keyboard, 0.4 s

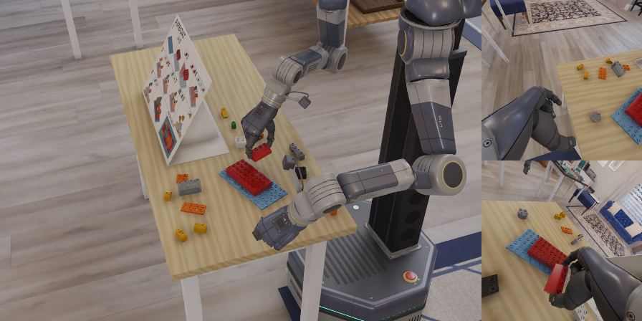R 32 1046 1252, 0 100 0, -77 0 -64, 38, tips 15 11 125, 15 84 125, 6 45 63, -10 43 56, -22 42 51. L 59 999 904, 7 82 56, 89 -31 35, 47, tips 15 -4 124, 15 -89 125, 6 -43 74, -10 -40 66, -21 -39 60. Base. Camera 1111, -1 66 75, 100 2 0

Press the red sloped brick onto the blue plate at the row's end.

R> d13 s90 x15 thumb 0 1 0 L> x1
